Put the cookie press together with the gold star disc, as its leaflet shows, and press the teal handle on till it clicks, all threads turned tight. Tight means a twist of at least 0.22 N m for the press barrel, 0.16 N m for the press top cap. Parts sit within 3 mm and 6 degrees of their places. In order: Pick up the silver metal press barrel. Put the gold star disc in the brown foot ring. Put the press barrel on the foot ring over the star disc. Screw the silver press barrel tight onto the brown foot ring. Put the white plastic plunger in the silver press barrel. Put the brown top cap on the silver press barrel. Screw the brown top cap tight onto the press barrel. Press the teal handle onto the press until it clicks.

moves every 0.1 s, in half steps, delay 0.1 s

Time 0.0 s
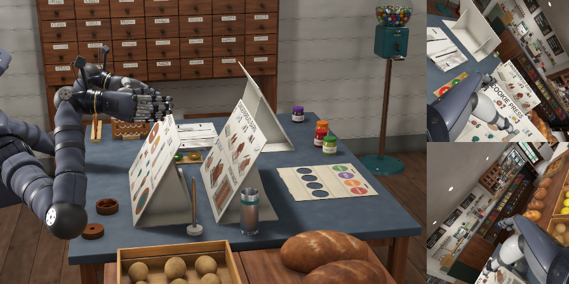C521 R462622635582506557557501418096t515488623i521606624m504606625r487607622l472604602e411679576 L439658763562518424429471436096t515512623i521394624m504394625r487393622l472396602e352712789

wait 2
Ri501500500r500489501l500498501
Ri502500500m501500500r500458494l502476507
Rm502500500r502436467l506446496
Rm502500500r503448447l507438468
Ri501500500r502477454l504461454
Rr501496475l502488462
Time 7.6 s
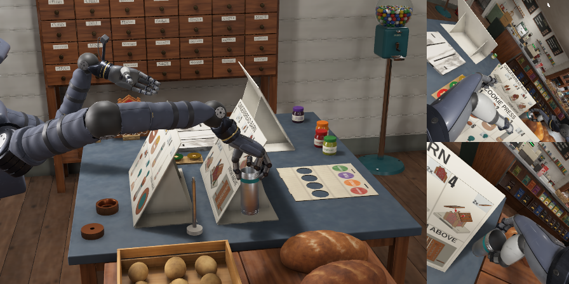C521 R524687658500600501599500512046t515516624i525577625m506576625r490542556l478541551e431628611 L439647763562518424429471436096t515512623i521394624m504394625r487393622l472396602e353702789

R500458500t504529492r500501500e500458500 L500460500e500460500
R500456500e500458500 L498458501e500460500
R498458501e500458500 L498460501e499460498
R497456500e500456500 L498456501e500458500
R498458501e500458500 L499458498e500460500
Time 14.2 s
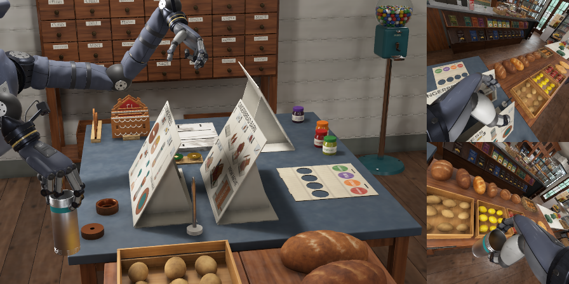C521 R415651547502600500594498466046t515516624i523577625m506576625r490543556l478541551e321644541 L478620716472569434404483523070t515496624i524411625m506411625r490460567l479461560e416643768

R426504568500460503500 L513560609525518486500e472494555
R434506574500454503500 L510562604522518486500e475502542
R447512579500450503500 L509568599522518486500
R464518584500446503500 L511572595522516486500
R475520588500442503500 L510578594522516486500
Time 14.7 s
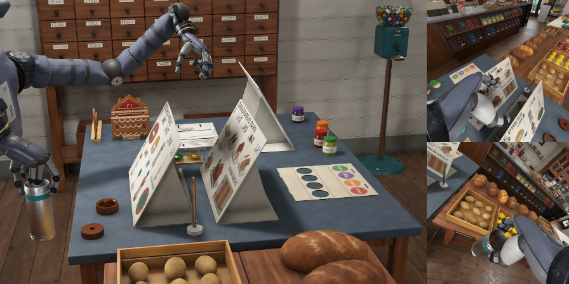C521 R399652563502600500600498500046t515516624i523577625m506576625r490543556l478541551e320660546 L481635742472583452407488534070t515496624i524411625m506411625r490460567l479461560e411643778

R486522592500438503500 L508580592519516485500
R495522595501434502500 L504584590519516485500
R507524593501432502500 L503588586519516485500
R517526591501432502500 L503592582518516484500
R525526584501434502500e549466485 L502594574516516485500
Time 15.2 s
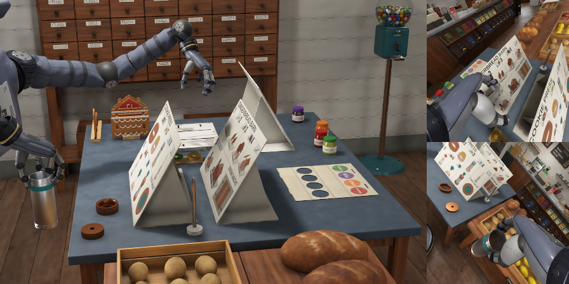C521 R396658588501600499584500554046t515516624i523577625m506576625r490543556l478541551e323660546 L483658767478594472412493546070t515496624i524411625m506411625r490460567l479461560e404648786

R527526580503436500500e572490498 L499594567516514485500
R532524577503440500500e591518513 L497596561516514485500
R534522570502446499500e593526522 L496604556515514486500
R533520563502452499500e593526532 L495610552513514485500
R529520556500458500500 L492614545513512485500
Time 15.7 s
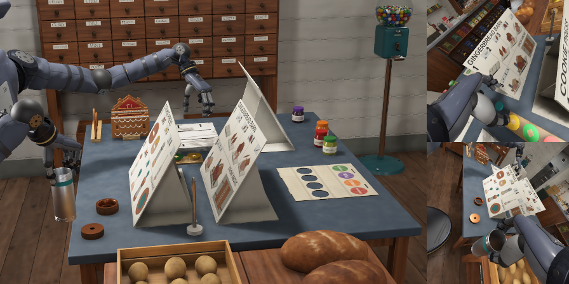C521 R404665609500600500543500590046t515516624i523577625m506576625r490543556l478541551e342659547 L483684785488599489418497557070t515496624i524411625m506411625r490460567l479461560e396655791

R525516549500466500500 L489610534512512486500
R522512538502474499500 L489598521510510490500
R515508526502482499500 L490580510507506492500
L491560505505504494500
R501500502 L494542502
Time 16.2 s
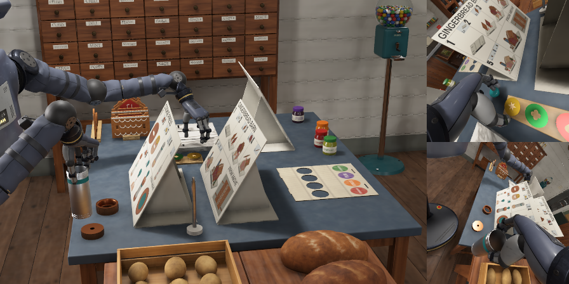C521 R411670621500600500515500599046t515516624i523577625m506576625r490543556l478541551e359665556 L480713794499600499424500565070t515496624i524411625m506411625r490460567l479461560e389666791

L496526501502502499500
L499516498
hold
hold
hold
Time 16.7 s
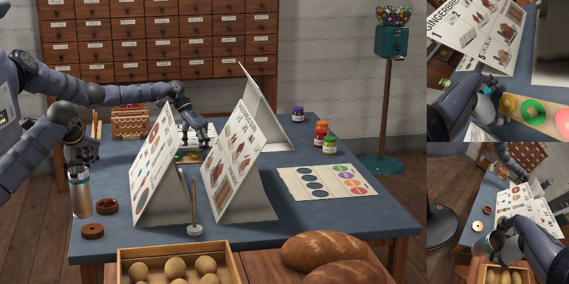C521 R411670621500600500515500599046t515516624i523577625m506576625r490543556l478541551e359665556 L480718794500600500425500566070t515496624i524411625m506411625r490460567l479461560e389667790

hold
hold
L500512503
L498524504
L498530501
L499528498
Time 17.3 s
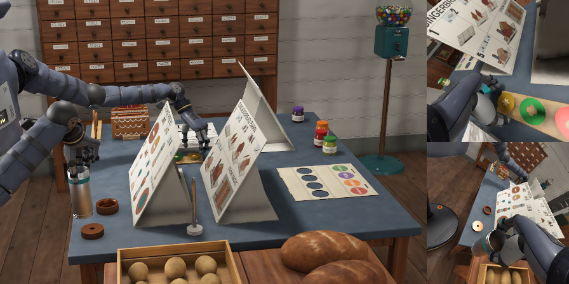C521 R411670621500600500515500599046t515516624i523577625m506576625r490543556l478541551e359665556 L480722795500600500425500566070t515496624i524411625m506411625r490460567l479461560e390668789

L499526498
L500522500
L500514500
Rt503529493i499484497
hold
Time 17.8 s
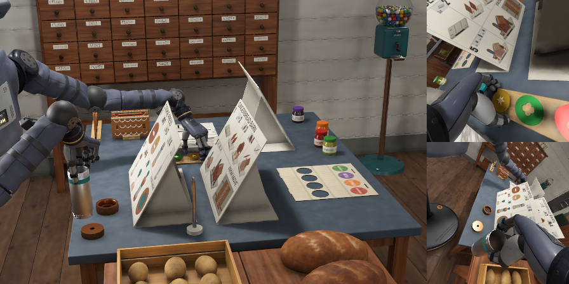C521 R411670621500600500515500599046t515516624i523577625m506576625r490543556l478541551e359665556 L480727794500600500425500566070t515496624i524411625m506411625r490460567l479461560e390669787

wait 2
Lt500495500i500505500m501504500
Lt500494500m501505500
Lt500494500i500505500m500505500
Lt500495500i500505500m500505500
Lt500495500i500505500m500505500
